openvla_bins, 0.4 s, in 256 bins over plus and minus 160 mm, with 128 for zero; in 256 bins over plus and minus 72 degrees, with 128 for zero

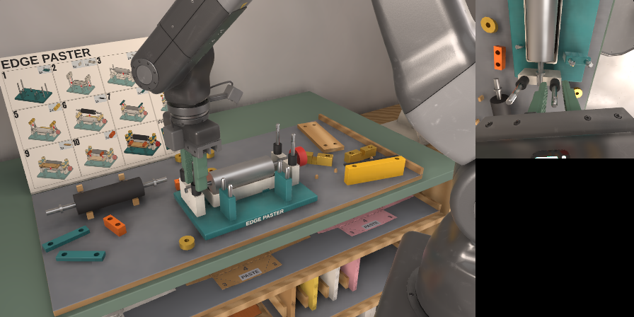R -75 38 771, 3 88 48, 61 36 -71, 25. Base. Camera 1319, -4 -88 -48

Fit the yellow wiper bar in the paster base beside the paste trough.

147 76 108 128 131 129 57 128 128 128
